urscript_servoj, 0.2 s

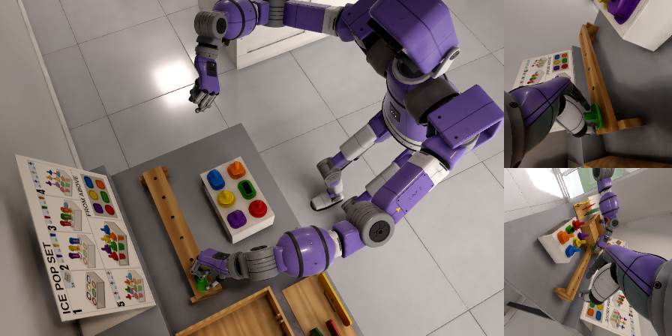R joints 84 57 -35 94 94 -70 -78, 591 -253 243, 61 1 -79, -1 100 0, 15, tips 15 26 124, 15 68 126, 6 44 74, -10 40 66. L joints 91 19 -40 43 66 -48 -81, 774 184 102, 59 21 -78, -33 94 0, 17, tips 15 -25 124, 15 -69 126, 6 -43 74, -10 -41 66. Torso joints 425. Base. Camera 788 426 1234, -23 -38 -90, -89 45 3
servoj([1.4574, 0.9882, -0.6171, 1.6426, 1.6486, -1.2188, -1.3574]) # right
rq_move(216) # right
set_thumb([0.015, 0.026, 0.124]) # right
set_index([0.015, 0.068, 0.126]) # right
set_middle([0.006, 0.044, 0.074]) # right
set_ring([-0.010, 0.040, 0.066]) # right
servoj([1.5809, 0.3327, -0.7061, 0.7466, 1.1447, -0.8353, -1.4172]) # left
rq_move(211) # left
set_thumb([0.015, -0.025, 0.124]) # left
set_index([0.015, -0.069, 0.126]) # left
set_middle([0.006, -0.043, 0.074]) # left
set_ring([-0.010, -0.041, 0.066]) # left
set_torso([0.425])
set_base([0.000, 0.000, 0.0000])

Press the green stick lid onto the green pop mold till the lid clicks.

rq_move(215) # right
set_thumb([0.016, 0.026, 0.124]) # right
set_index([0.015, 0.068, 0.125]) # right
set_middle([0.006, 0.044, 0.073]) # right
servoj([1.5809, 0.3332, -0.7065, 0.7473, 1.1440, -0.8358, -1.4161]) # left
rq_move(229) # left
set_thumb([0.015, -0.030, 0.124]) # left
set_index([0.015, -0.063, 0.126]) # left
